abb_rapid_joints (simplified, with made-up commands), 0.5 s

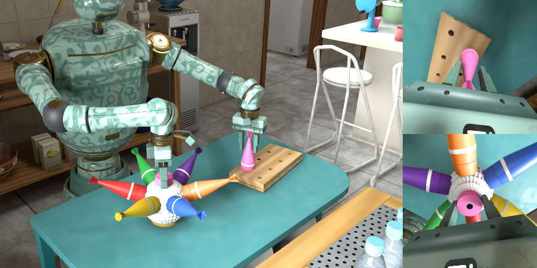R joints 92 10 -77 66 -144 117 135, 605 -51 141, 0 0 -100, 87 -50 0, 53. L joints 65 46 -44 91 111 -132 17, 555 334 108, 0 1 -100, -88 -47 -1, 41. Torso joints 218. Base. Camera 1556 -628 803, -72 54 -42, 60 80 0
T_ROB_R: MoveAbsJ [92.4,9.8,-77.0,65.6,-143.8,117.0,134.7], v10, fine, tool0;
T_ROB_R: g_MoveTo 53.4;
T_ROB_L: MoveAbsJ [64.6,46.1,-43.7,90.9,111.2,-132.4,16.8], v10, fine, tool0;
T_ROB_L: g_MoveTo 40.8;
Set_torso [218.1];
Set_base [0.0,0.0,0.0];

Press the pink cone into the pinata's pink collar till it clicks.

T_ROB_R: MoveAbsJ [93.1,9.9,-77.0,65.9,-143.5,117.7,134.6], v20, fine, tool0;
T_ROB_R: g_MoveTo 74.6;
T_ROB_L: MoveAbsJ [65.7,46.4,-44.3,91.1,112.6,-133.1,17.8], v20, fine, tool0;
T_ROB_L: g_MoveTo 28.7;
